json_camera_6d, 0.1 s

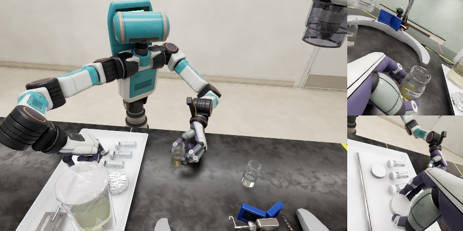R -247 138 621, -5 81 58, 76 -35 55, 35, tips 16 19 122, 24 70 123, 6 68 123, -7 28 64, -17 31 57. L 21 132 712, -75 63 -20, -58 -49 65, 37, tips 16 -18 122, 24 -69 123, 6 -70 123, -8 -29 64, -17 -31 56. Camera 557, 4 -81 -58
{"right": {"position": [-0.247, 0.138, 0.621], "rotation": [-0.646, -0.468, 0.604, 0.762, -0.348, 0.546], "gripper": 0.035, "thumb": [0.016, 0.019, 0.122], "index": [0.024, 0.070, 0.123], "middle": [0.006, 0.068, 0.123], "ring": [-0.007, 0.028, 0.064], "little": [-0.017, 0.031, 0.057]}, "left": {"position": [0.021, 0.132, 0.712], "rotation": [-0.308, -0.603, -0.736, -0.579, -0.495, 0.648], "gripper": 0.037, "thumb": [0.016, -0.018, 0.122], "index": [0.024, -0.069, 0.123], "middle": [0.006, -0.070, 0.123], "ring": [-0.008, -0.029, 0.064], "little": [-0.017, -0.031, 0.056]}}

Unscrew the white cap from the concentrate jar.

{"right": {"position": [-0.252, 0.157, 0.632], "rotation": [-0.659, -0.462, 0.594, 0.751, -0.356, 0.556], "gripper": 0.021, "thumb": [0.017, 0.037, 0.117], "index": [0.022, 0.060, 0.121], "middle": [0.006, 0.059, 0.119], "ring": [-0.008, 0.028, 0.062], "little": [-0.016, 0.031, 0.057]}, "left": {"position": [0.021, 0.132, 0.712], "rotation": [-0.307, -0.604, -0.736, -0.580, -0.495, 0.648], "gripper": 0.022, "thumb": [0.017, -0.038, 0.117], "index": [0.023, -0.061, 0.122], "middle": [0.006, -0.059, 0.120], "ring": [-0.008, -0.029, 0.063], "little": [-0.017, -0.031, 0.057]}}
